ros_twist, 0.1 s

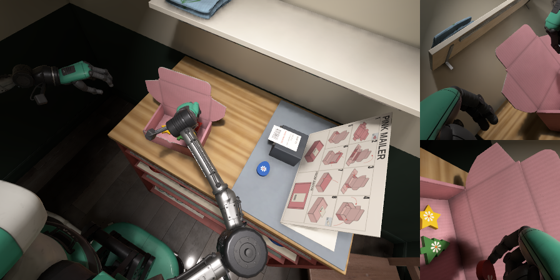R 601 -76 995, 26 -21 -94, 72 70 4, 35, tips 15 12 124, 15 78 125, 6 45 63, -10 43 56, -22 42 51. L 553 265 1042, 43 -30 -85, -69 49 -53, 36, tips 15 -21 124, 24 -72 125, 6 -73 125, -10 -40 66, -21 -39 60. Base. Camera 233 -308 1640, 46 19 -87, 48 -88 6

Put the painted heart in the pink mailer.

right_twist: {linear: {x: 0.040, y: 0.061, z: -0.189}, angular: {x: -0.08, y: 0.09, z: 0.20}}
right_gripper: {position: 0.020}
right_thumb: {thumb_x: 0.000, thumb_y: 0.000, thumb_z: 0.000}
right_index: {index_x: 0.000, index_y: 0.000, index_z: 0.000}
right_middle: {middle_x: 0.000, middle_y: 0.000, middle_z: 0.000}
right_ring: {ring_x: 0.000, ring_y: 0.000, ring_z: 0.000}
right_little: {little_x: 0.000, little_y: 0.000, little_z: 0.000}
left_twist: {linear: {x: 0.000, y: 0.000, z: 0.000}, angular: {x: 0.00, y: 0.00, z: 0.00}}
left_gripper: {position: 0.037}
left_thumb: {thumb_x: 0.000, thumb_y: 0.000, thumb_z: 0.000}
left_index: {index_x: 0.000, index_y: 0.000, index_z: 0.000}
left_middle: {middle_x: 0.000, middle_y: 0.000, middle_z: 0.000}
left_ring: {ring_x: 0.000, ring_y: 0.000, ring_z: 0.000}
left_little: {little_x: 0.000, little_y: 0.000, little_z: 0.000}
cmd_vel: {linear: {x: 0.000, y: 0.000}, angular: {z: 0.00}}
